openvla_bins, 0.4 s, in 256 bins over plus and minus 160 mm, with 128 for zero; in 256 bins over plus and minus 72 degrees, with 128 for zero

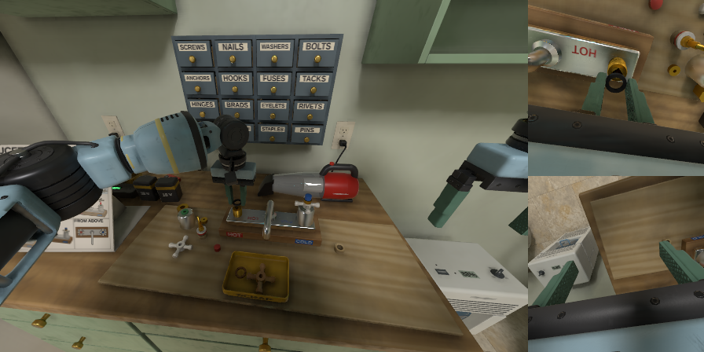R 340 72 277, 0 85 53, -99 -7 10, 110. L -80 72 525, -1 84 54, -99 -8 11, 27. Base. Head 7 32. Camera 454, 0 -84 -54

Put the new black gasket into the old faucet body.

128 128 128 128 128 128 255 127 136 126 128 128 128 56 128 128 128 128 128
